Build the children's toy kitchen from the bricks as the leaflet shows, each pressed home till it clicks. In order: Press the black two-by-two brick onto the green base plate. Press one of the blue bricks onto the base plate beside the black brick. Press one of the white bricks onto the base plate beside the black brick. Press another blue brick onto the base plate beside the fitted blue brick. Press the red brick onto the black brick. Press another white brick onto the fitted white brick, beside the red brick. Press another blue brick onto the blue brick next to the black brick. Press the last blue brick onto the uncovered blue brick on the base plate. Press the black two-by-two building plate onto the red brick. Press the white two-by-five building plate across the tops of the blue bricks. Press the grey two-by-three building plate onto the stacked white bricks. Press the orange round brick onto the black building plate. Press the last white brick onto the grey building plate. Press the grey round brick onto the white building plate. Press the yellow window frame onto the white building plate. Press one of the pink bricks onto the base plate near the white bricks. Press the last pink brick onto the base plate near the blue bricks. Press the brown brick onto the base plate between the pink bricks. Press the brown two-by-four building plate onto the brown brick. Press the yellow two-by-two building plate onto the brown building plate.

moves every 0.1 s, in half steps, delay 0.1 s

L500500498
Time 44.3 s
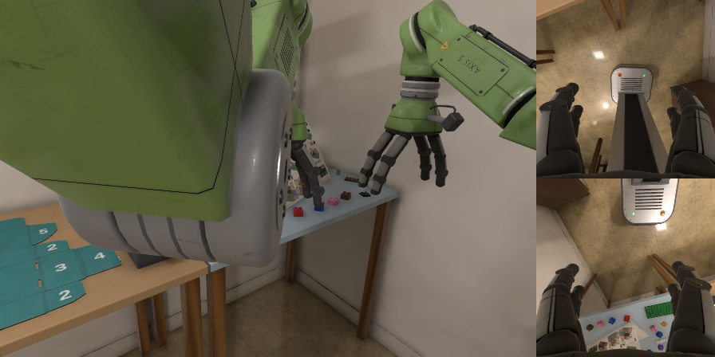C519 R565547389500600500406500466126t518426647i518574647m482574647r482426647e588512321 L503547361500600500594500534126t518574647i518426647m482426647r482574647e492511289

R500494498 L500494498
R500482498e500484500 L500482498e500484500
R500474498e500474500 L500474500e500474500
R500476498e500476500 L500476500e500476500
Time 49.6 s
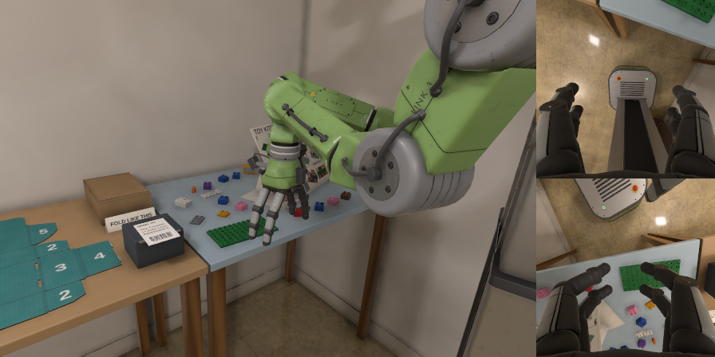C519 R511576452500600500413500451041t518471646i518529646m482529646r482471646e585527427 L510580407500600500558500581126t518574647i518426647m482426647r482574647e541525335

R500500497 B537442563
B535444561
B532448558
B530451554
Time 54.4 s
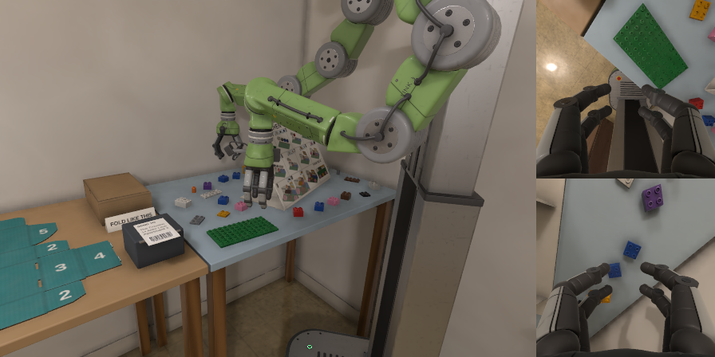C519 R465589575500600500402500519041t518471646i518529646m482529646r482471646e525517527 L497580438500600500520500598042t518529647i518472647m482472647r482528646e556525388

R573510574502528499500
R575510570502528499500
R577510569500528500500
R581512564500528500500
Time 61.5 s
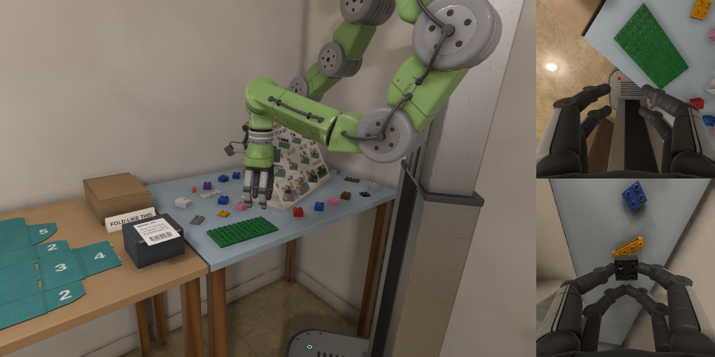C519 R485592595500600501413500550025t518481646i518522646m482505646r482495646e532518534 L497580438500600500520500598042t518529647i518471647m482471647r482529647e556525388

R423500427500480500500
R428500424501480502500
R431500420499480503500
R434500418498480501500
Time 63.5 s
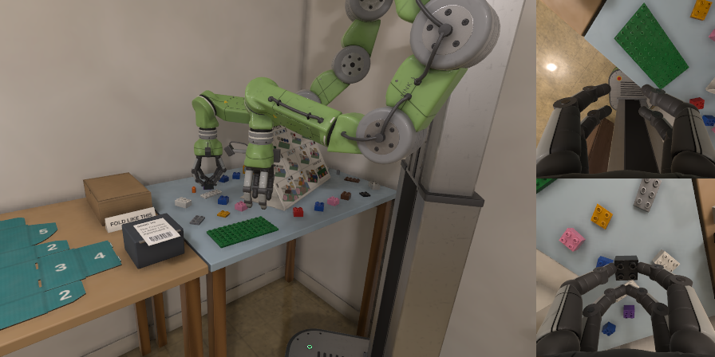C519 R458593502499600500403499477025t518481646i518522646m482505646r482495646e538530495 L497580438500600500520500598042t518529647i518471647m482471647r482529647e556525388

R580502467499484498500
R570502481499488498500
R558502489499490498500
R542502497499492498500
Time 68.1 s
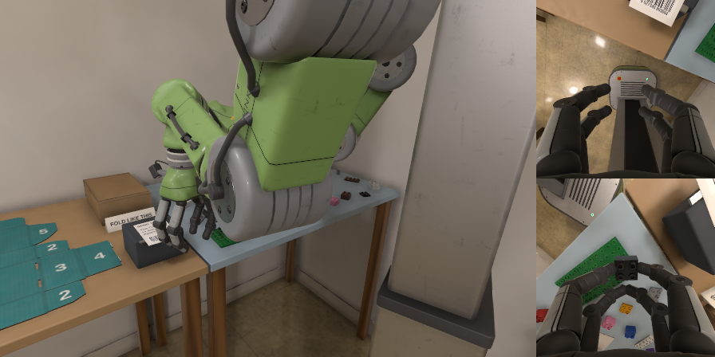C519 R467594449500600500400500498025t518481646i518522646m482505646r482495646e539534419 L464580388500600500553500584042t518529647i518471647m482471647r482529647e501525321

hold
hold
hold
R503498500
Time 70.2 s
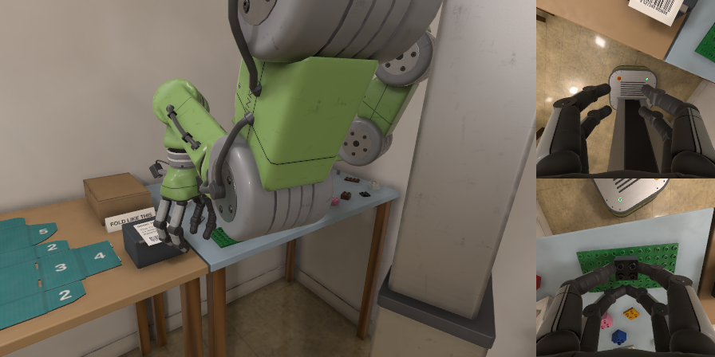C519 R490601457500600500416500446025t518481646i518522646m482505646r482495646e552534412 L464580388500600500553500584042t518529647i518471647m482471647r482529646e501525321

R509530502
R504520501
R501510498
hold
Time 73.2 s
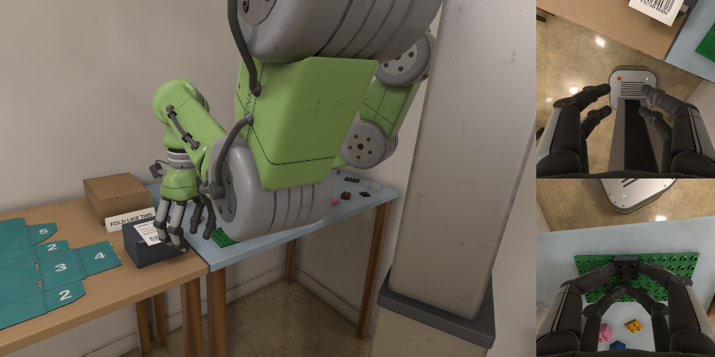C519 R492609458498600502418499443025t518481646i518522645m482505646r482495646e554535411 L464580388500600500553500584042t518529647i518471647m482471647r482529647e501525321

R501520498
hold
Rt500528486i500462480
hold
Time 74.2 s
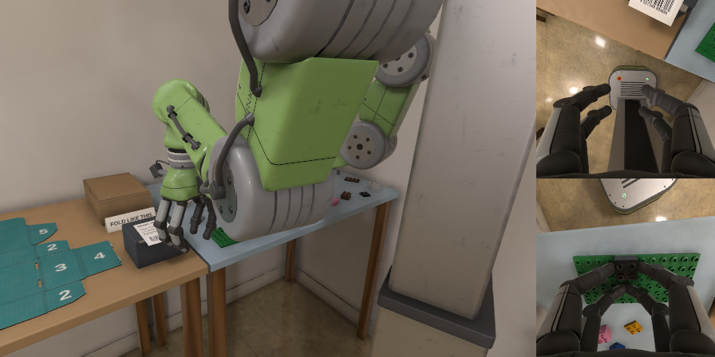C519 R491609458498600502418500443029t518479646i518524646m482507647r482493647e554535411 L464580388500600500553500584042t518529647i518471647m482471647r482529647e501526321

Rt500498499i500501500m500502499r500498499
Rt500491500i500508501m500512500r500488500
Ri500509501m500518501r500482501
Rt500495501i500506501m500516501r500484501
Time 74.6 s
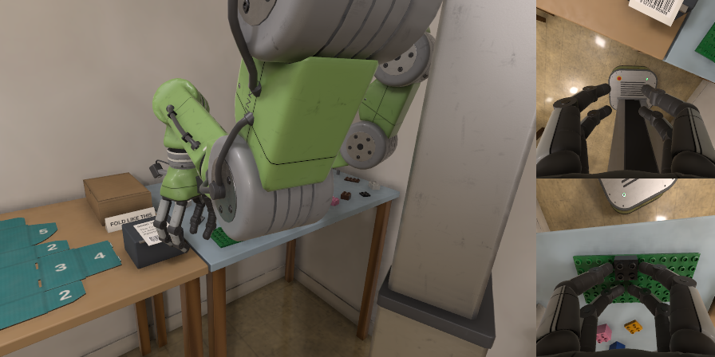C519 R491609458498600502418500443042t518471646i518530646m482516646r482484646e554535411 L464580388500600500553500584042t518529647i518471647m482471647r482529647e501525321

R501500498t500500501i500501500
Rt500503500i500498500
Rt500503500i500496500m500502500r500498500
R500498500i500496500
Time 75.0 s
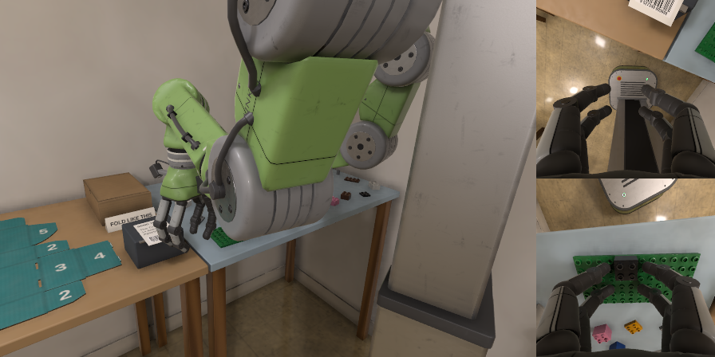C519 R491609457498600502418500443042t518472647i518530647m482526647r482474647e554535411 L464580388500600500553500584042t518529647i518471647m482471647r482529647e501525321

R500490500i500496500
R500480500t500498500i500501500m500503500r500497500
R500462500i500501500
R496448507500496500500
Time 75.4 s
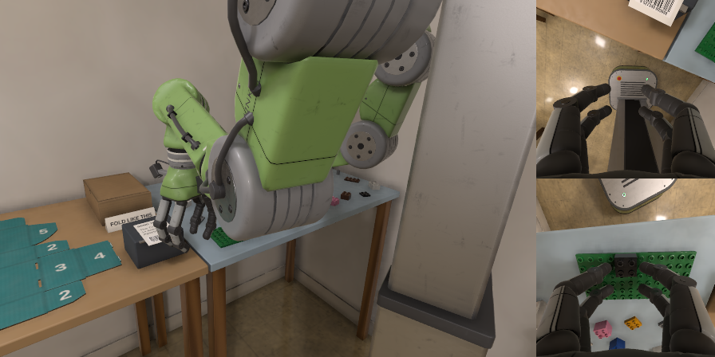C519 R491606458498600502418500443039t518472647i518528647m482527647r482473647e554535411 L464580388500600500553500584042t518529647i518471647m482471647r482529647e501525321

R481454533500484500500
R463468560498474499500
R452484580498468499500
R447496586498464499500
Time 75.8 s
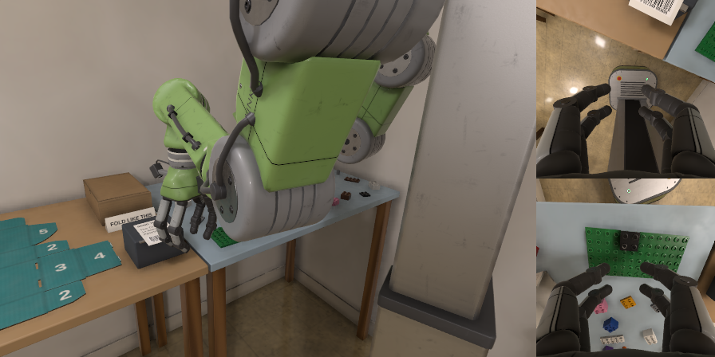C519 R486597467498600501426499432041t518471647i518528647m482529647r482471647e548534415 L464580388500600500553500584042t518529647i518471647m482471647r482529647e501525321

R446502588500462497500
R446502588501462498500
R449500587502462501500
R449498585502464501500
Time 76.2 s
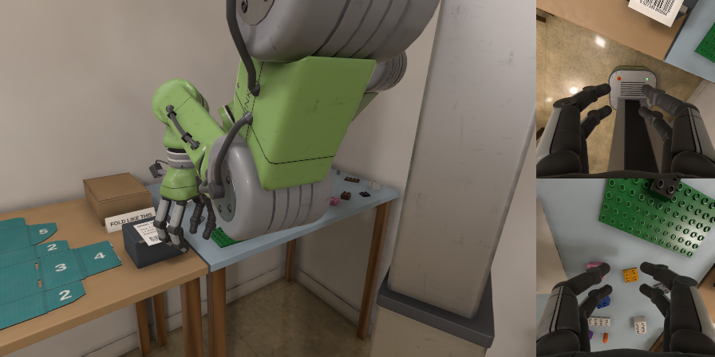C519 R474598486499600500448499414041t518471647i518528647m482529647r482471647e532531431 L464580388500600500553500584042t518529647i518471647m482471647r482529647e501525321

R452500580501466498500
R456500573501468498500
R462504562502474501500
R471508548502480501500
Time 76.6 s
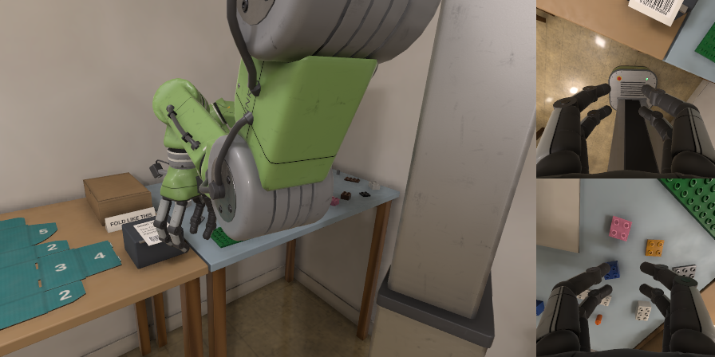C519 R463598503500600499471499404041t518471647i518528647m482529647r482471647e517523447 L464580388500600500554500584042t518529647i518471647m482471647r482529647e501525321

R480508530502486501500
R489508517502492501500
R496506507502496501500
hold
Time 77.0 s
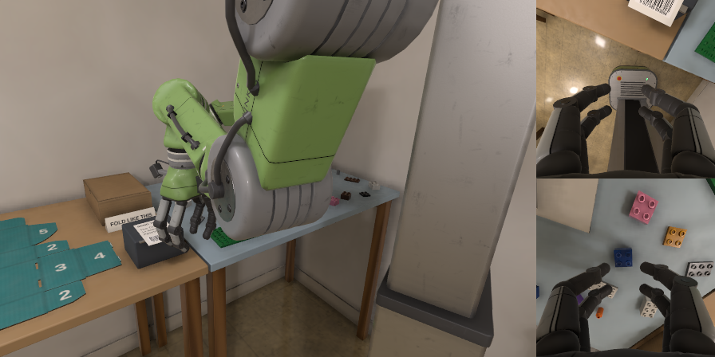C519 R459601510500600500481499402041t518471647i518528647m482529647r482471647e510516456 L464580388500600500553500584042t518529647i518471647m482471647r482529647e501525321

hold
R500498497
hold
hold
hold
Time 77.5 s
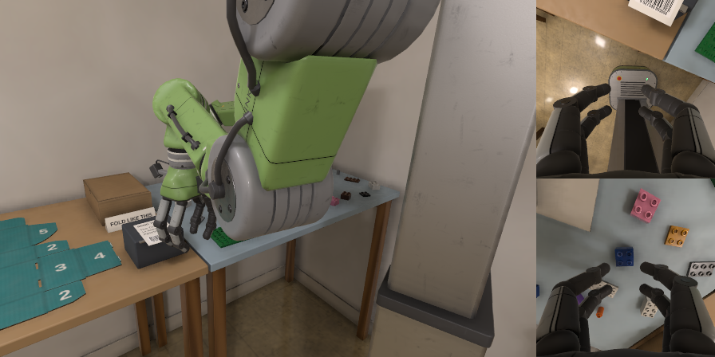C519 R459601510499600500481500402041t518471647i518528647m482529647r482471647e510516456 L464580388500600500553500584042t518529647i518471647m482471647r482529647e501525321

hold
hold
hold
R501498496
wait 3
R503502500500498500500
R504508498
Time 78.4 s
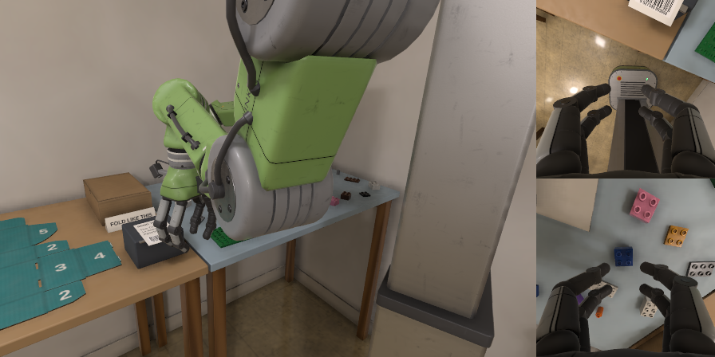C519 R459601510499600500481500402041t518471647i518528647m482529647r482471647e510516456 L464580388500600500553500584042t518529647i518471647m482471647r482529647e501525321

R507518498501498498500
R507526498501498498500
R505530497
R503526497
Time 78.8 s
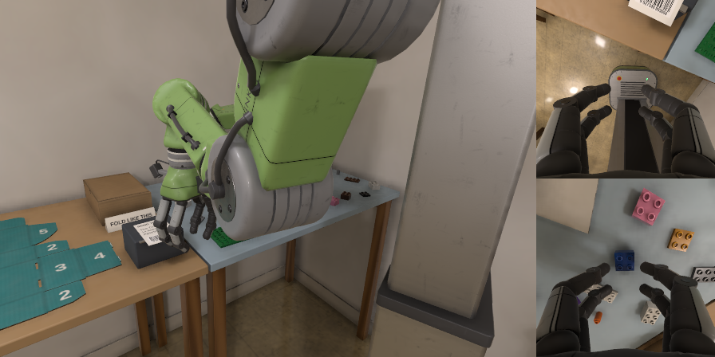C519 R460606510500600500482500402041t518471647i518528647m482529647r482471647e509516457 L464580388500600500553500584042t518529647i518471647m482471647r482529647e501525321

R503520497
R501510498t500503500i500497500m500497500r500503500
R501504498t500505500i500495500m500494500r500506500
R501502498t500505500
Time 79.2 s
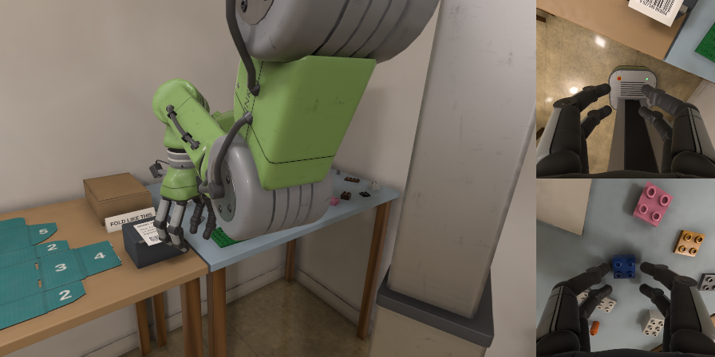C519 R460610510500600500482500402039t518473647i518527647m482528647r482472647e508515458 L464580388500600500553500584042t518529647i518471647m482471647r482529647e501525321

Rt500505500i500495500m500494500r500506500
Rt500505500i500495500m500494500r500506500
Rt500505500i500495500m500494500r500506500
Rt500499500i500500499m500494500r500506500
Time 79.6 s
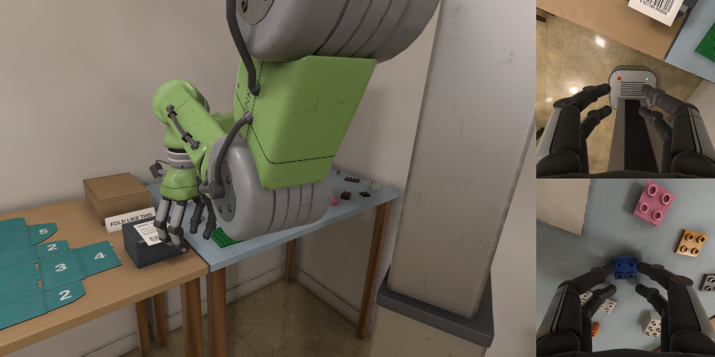C519 R460610510500600500482500402029t518478647i518523647m482521647r482479647e508514458 L464580388500600500553500584042t518529647i518471647m482471647r482529647e501525321

Rt500499500m500494500r500506500
Rm500494500r500506500
Rm500494500r500506500
Ri500501501m500494500r500506500
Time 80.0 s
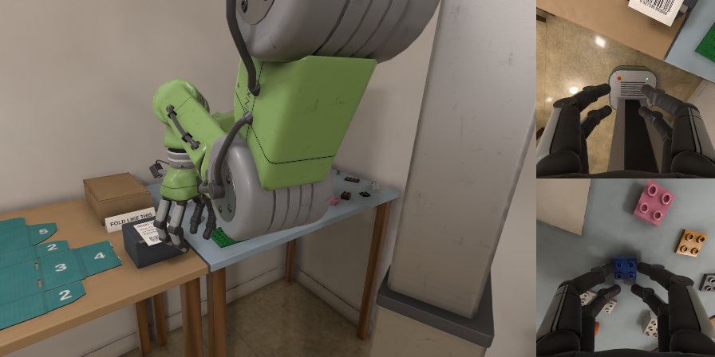C519 R460610510500600500482500402031t518477647i518523646m482515647r482485647e508514458 L464580388500600500553500584042t518529647i518471647m482471647r482529647e501525321

Rm500494500r500506500
Rm500494500r500506500
Rt500502499i500498499m500498499r500502499
Rt500514496i500482494m500484492r500516492
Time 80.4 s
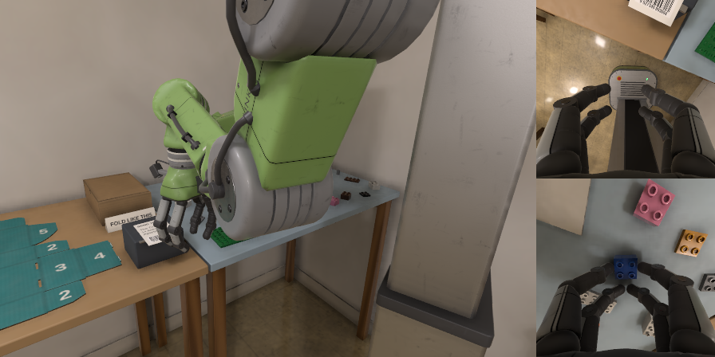C519 R460610510500600500482500402031t518477647i518524647m482507647r482493647e508514458 L464580388500600500553500584042t518529647i518471647m482471647r482529647e501525321

Rt500503500i500497500m500497500r500503500
Rt500506498i500491498m500491496r500509496
Rt500516493i500475490m500476486r500524486
Rt500527487i500461480m500464474r500536474
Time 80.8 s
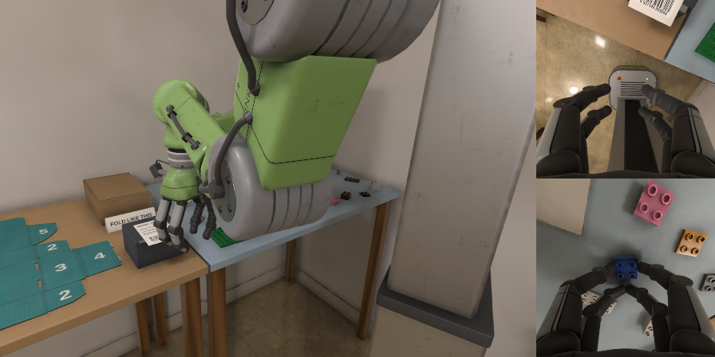C519 R460610510500600500482500402027t518479647i518523647m482506647r482494647e508514458 L464580388500600500553500584042t518529647i518471647m482471647r482529647e501525321

R501492498t500528486i500460478m500463472r500537472
R501486498i500460478m500463472r500537472
R503478497m500463473r500537473
R501470496
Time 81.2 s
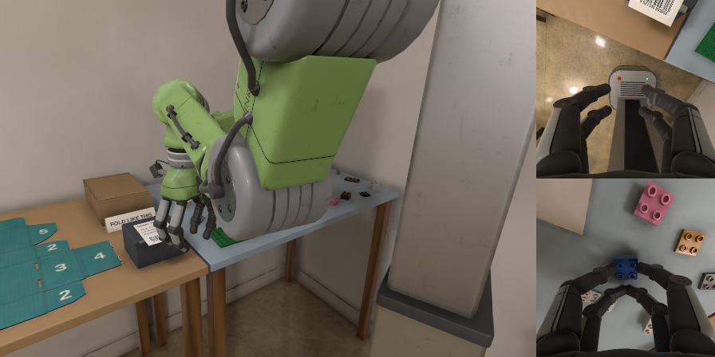C519 R460608510500600500482500402025t518481646i518522646m482505646r482495646e509516457 L464580388500600500553500584042t518529647i518471647m482471647r482529647e501525321

R501466498
R501466498
R501476498
R500486497
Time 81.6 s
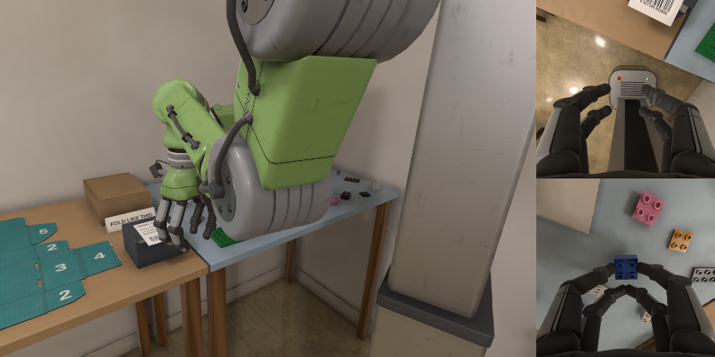C519 R460602510500600500482501402025t518481646i518522646m482505646r482495646e511517455 L464580388500600500553500584042t518529647i518471647m482471647r482529647e501525321

R501492498
hold
hold
hold
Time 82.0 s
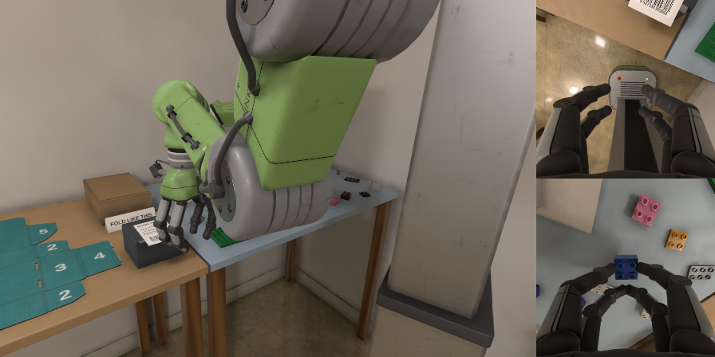C519 R460601510500600500482500402025t518481646i518522646m482505646r482495646e511517455 L464580388500600500553500584042t518529647i518471647m482471647r482529647e501525321

R503496490500496500500
R508494478500492500500
R512492460500488500500
R516490443500482500500
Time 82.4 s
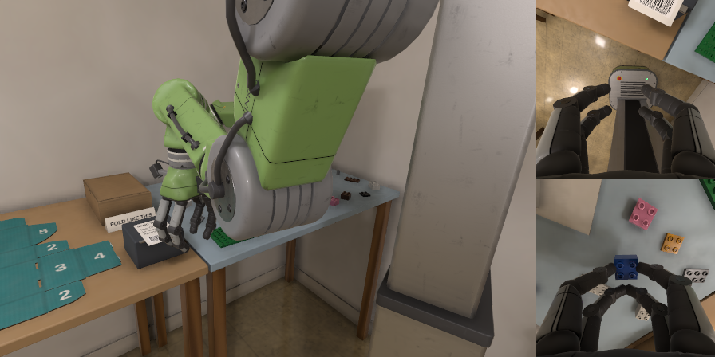C519 R461600505500600500488500401025t518481646i518522646m482505646r482495646e514520451 L464580388500600500553500584042t518529647i518471647m482471647r482529647e501525321

R524488424500474500500
R526486408500470500500
R530490398498466499500
R531494396498464499500
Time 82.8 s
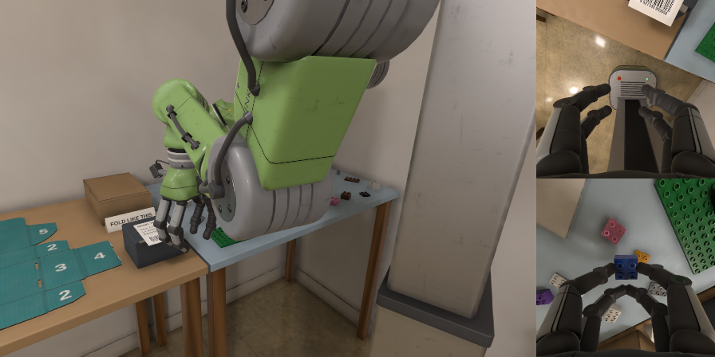C519 R466597490500600501506501400025t518481646i518522646m482505646r482495646e522526440 L464580388500600500554500584042t518529647i518471647m482471647r482529647e501525321

R532496395497464500500
R531496393499464502500
R531498393500464500500
R531500396498464499500
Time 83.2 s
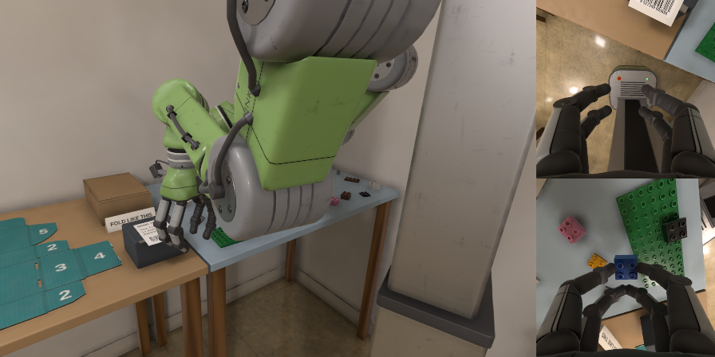C519 R474596464500600501535501407025t518481646i518522646m482505646r482495646e538531421 L464580388500600500553500584042t518529647i518471647m482471647r482529647e501525321

R529508402498466499500
R524518414497472500500
R518532437497478500500
R513540462497486500500
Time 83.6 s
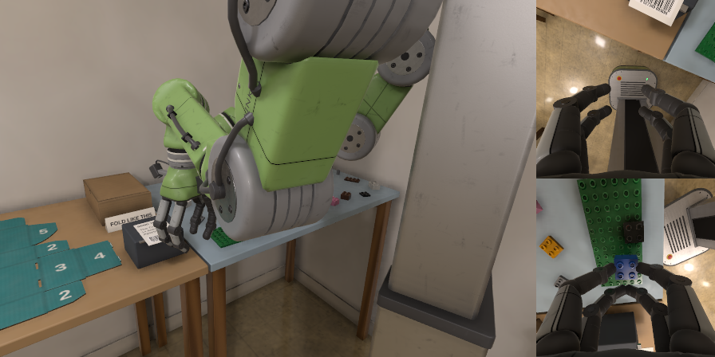C519 R479600446500600500555500416025t518481646i518522646m482505646r482495646e549532415 L464580388500600500553500584042t518529647i518471647m482471647r482529647e501525321

R508536481
R504526493500498500500
R500514497
R501506498
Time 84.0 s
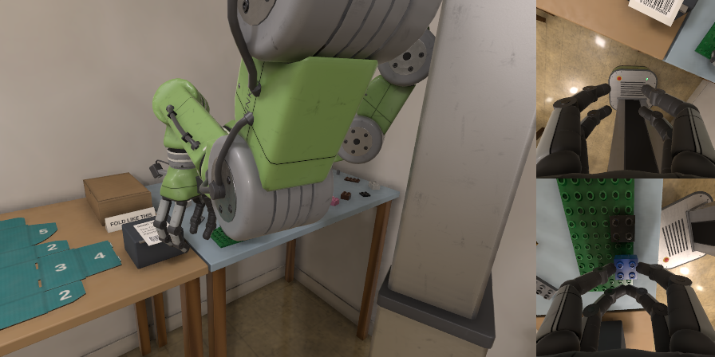C519 R480606444500600500557500418025t518481646i518522646m482505646r482495646e550533414 L464580388500600500553500584042t518529647i518471647m482471647r482529647e501525321

hold
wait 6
R500500500
hold
hold
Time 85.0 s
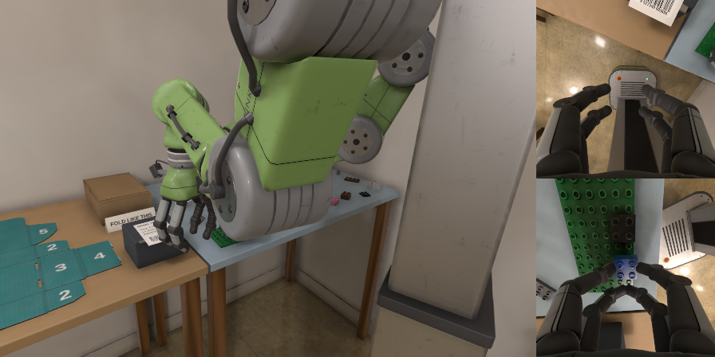C519 R480607444500600500557500418025t518481646i518522646m482505646r482495646e550533414 L464580388500600500553500584042t518529647i518471647m482471647r482529647e501525321

hold
R502498504499500502500
R502500510496500502500
hold
R502502501
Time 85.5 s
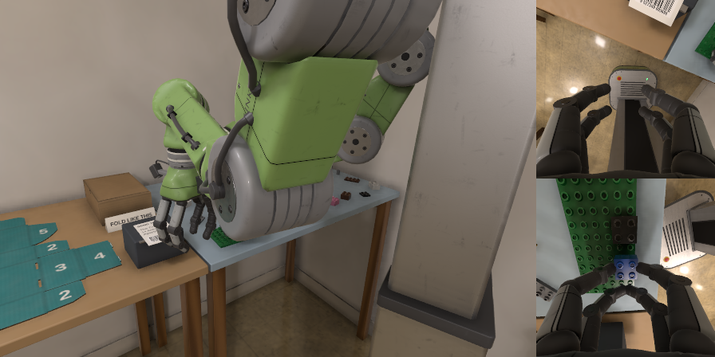C519 R480607445499600498557499418025t518481646i518522646m482505646r482495646e549533414 L464580388500600500553500584042t518529647i518471647m482471647r482529647e501525321

R500502500
R500502500
R501502498
R501504498
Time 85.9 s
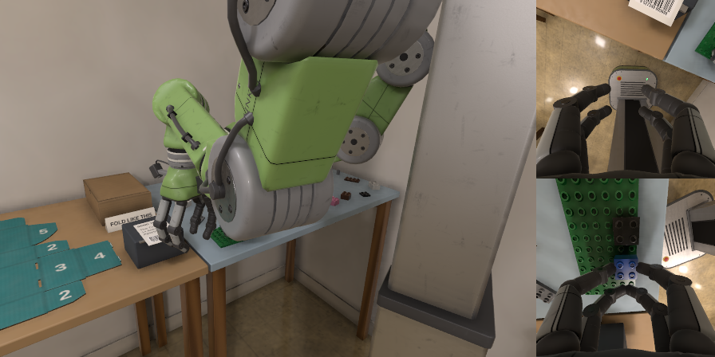C519 R480607445499600498557499418025t518481646i518522646m482505646r482495646e549533414 L464580388500600500553500584042t518529647i518471647m482471647r482529647e501525321

R500504500
hold
hold
R501502498
R503502497
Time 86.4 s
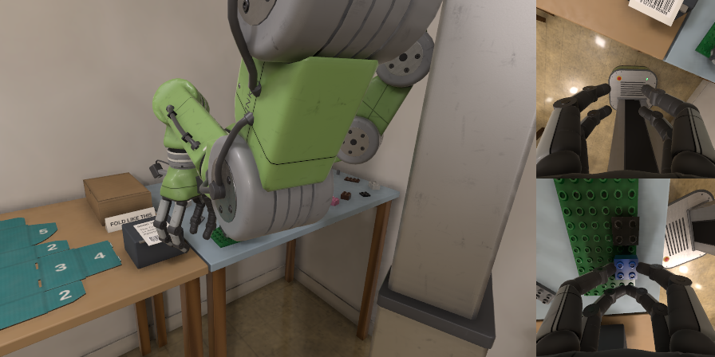C519 R480608445499600498557499418025t518481646i518522646m482505646r482495646e549533415 L464580388500600500553500584042t518529647i518471647m482471647r482529647e501525321

hold
R503502500
R504504501
R503508500
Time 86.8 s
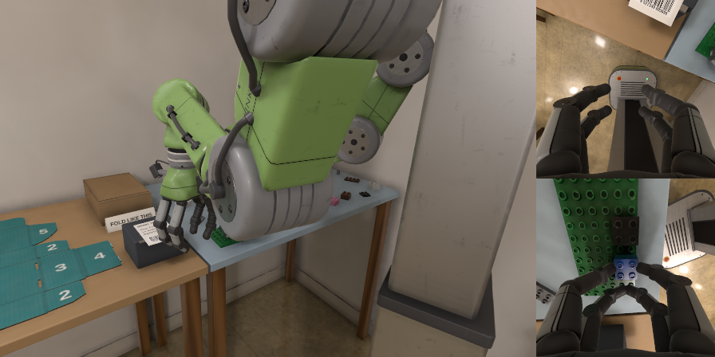C519 R480608445499600498557499418025t518481646i518522646m482505646r482495646e549533414 L464580388500600500553500584042t518529647i518471647m482471647r482529647e501525321

R501514498
R501518498
R503520500
Rt500525488
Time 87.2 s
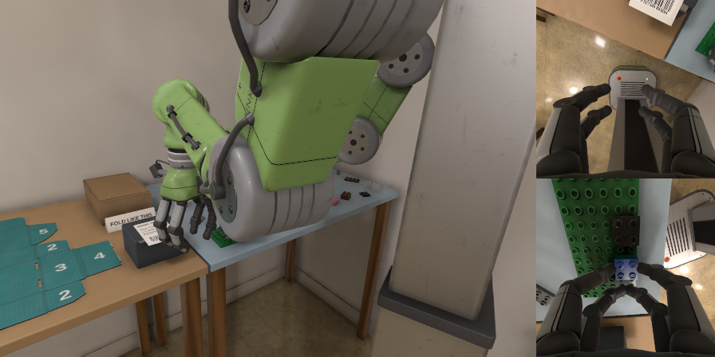C519 R479609445499600499557499418025t519482645i518522646m482505646r482495646e549534415 L464580388500600500554500584042t518529647i518471647m482471647r482529647e501525321

Rt500526487i500460479
hold
hold
R503508500t500514495i500478493m500479489r500521489
R503500500t500499500i500499500m500499500r500501500
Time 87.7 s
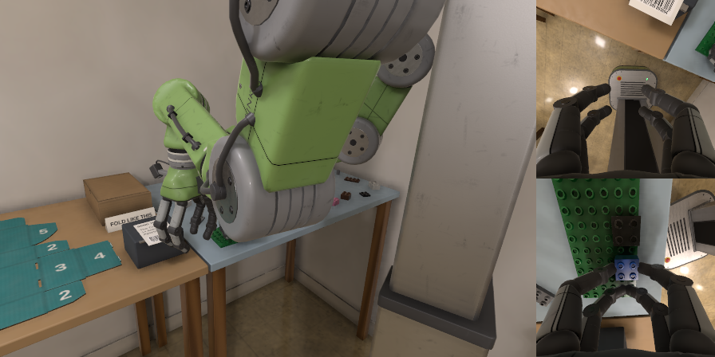C519 R479609445500600499557499418025t519482645i518522645m482505646r482495646e548534415 L464580388500600500554500584042t518529647i518471647m482471647r482529647e501525321

R503500500t500499500i500501500m500501500r500499500
R500498500t500499500i500501500m500501500r500499500
Rt500499500i500501500m500501499r500499499
R501498498t500498500i500501500m500502499r500498499
